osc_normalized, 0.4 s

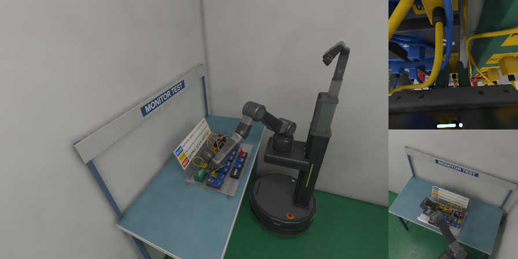R 427 394 63, 0 -68 -73, 100 0 0, 15. Base. Camera 39 1271 920, 45 -72 -52, -88 -45 -13

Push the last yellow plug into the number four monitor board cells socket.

[-0.041, -0.066, 0.004, 0.000, 0.000, 0.000, 1.00, 0.000, 0.000, 0.000]
